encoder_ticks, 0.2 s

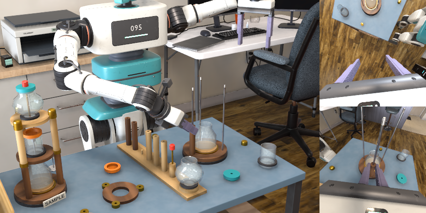R joints 77 23 -83 57 -52 71 -80, 554 -6 120, -17 75 -64, 98 22 0, 19. L joints 128 66 -98 98 -71 114 -26, 400 380 329, 0 0 -100, -87 -50 0, 100. Torso joints 389. Base. Camera 1709 -756 779, -81 44 -39, 49 87 -2
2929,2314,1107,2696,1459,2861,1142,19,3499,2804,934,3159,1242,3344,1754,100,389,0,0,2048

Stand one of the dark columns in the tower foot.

2927,2313,1107,2694,1458,2860,1141,34,3499,2804,934,3158,1242,3344,1753,100,389,0,0,2048
